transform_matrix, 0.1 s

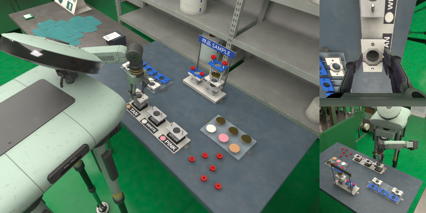R 504 47 95, 0 0 -100, -98 21 0, 53. Base. Camera -110 -538 899, 55 40 -73, 59 -81 0
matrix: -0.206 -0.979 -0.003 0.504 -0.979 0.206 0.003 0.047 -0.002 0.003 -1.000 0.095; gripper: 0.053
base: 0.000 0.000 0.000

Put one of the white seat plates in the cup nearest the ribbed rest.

matrix: -0.206 -0.979 -0.002 0.504 -0.979 0.206 0.002 0.047 -0.001 0.002 -1.000 0.090; gripper: 0.047
